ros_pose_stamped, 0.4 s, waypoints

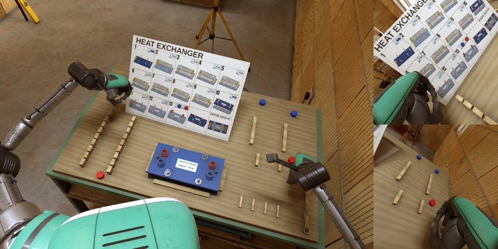R 492 -338 99, 0 0 -100, 97 -24 0, 2, tips 18 34 106, 18 57 108, 7 44 69, -9 40 61, -21 39 56. L 602 283 135, 0 0 -100, -91 41 0, 2, tips 17 -34 106, 18 -57 109, 6 -44 68, -10 -40 60, -21 -40 55. Base. Camera 14 -89 907, 58 13 -81, 26 -96 4
right_pose: {position: {x: 0.4919, y: -0.3381, z: 0.0988}, orientation: {x: 0.787, y: 0.617, z: -0.002, w: 0.001}}
right_gripper: {position: 0.0021}
right_thumb: {thumb_x: 0.0177, thumb_y: 0.0336, thumb_z: 0.1063}
right_index: {index_x: 0.0183, index_y: 0.0573, index_z: 0.1084}
right_middle: {middle_x: 0.0067, middle_y: 0.0439, middle_z: 0.0694}
right_ring: {ring_x: -0.0095, ring_y: 0.0404, ring_z: 0.0614}
right_little: {little_x: -0.0205, little_y: 0.0392, little_z: 0.0559}
left_pose: {position: {x: 0.6016, y: 0.2825, z: 0.1353}, orientation: {x: -0.542, y: 0.841, z: 0.000, w: 0.002}}
left_gripper: {position: 0.0018}
left_thumb: {thumb_x: 0.0174, thumb_y: -0.0336, thumb_z: 0.1064}
left_index: {index_x: 0.0183, index_y: -0.0573, index_z: 0.1087}
left_middle: {middle_x: 0.0062, middle_y: -0.0435, middle_z: 0.0679}
left_ring: {ring_x: -0.0095, ring_y: -0.0399, ring_z: 0.0604}
left_little: {little_x: -0.0208, little_y: -0.0396, little_z: 0.0546}
base: {forward: 0.0000, left: 0.0000, turn_left: 0.000}

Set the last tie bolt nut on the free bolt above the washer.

right_pose: {position: {x: 0.4580, y: -0.2326, z: 0.1193}, orientation: {x: 0.688, y: 0.725, z: -0.001, w: -0.001}}
right_gripper: {position: 0.0000}
right_thumb: {thumb_x: 0.0180, thumb_y: 0.0392, thumb_z: 0.1040}
right_index: {index_x: 0.0194, index_y: 0.0503, index_z: 0.1049}
right_middle: {middle_x: 0.0067, middle_y: 0.0439, middle_z: 0.0654}
right_ring: {ring_x: -0.0104, ring_y: 0.0414, ring_z: 0.0570}
right_little: {little_x: -0.0205, little_y: 0.0397, little_z: 0.0529}
left_pose: {position: {x: 0.5547, y: 0.1712, z: 0.1387}, orientation: {x: -0.622, y: 0.783, z: 0.002, w: -0.003}}
left_gripper: {position: 0.0000}
left_thumb: {thumb_x: 0.0177, thumb_y: -0.0392, thumb_z: 0.1040}
left_index: {index_x: 0.0194, index_y: -0.0503, index_z: 0.1050}
left_middle: {middle_x: 0.0062, middle_y: -0.0435, middle_z: 0.0635}
left_ring: {ring_x: -0.0095, ring_y: -0.0409, ring_z: 0.0574}
left_little: {little_x: -0.0211, little_y: -0.0407, little_z: 0.0517}
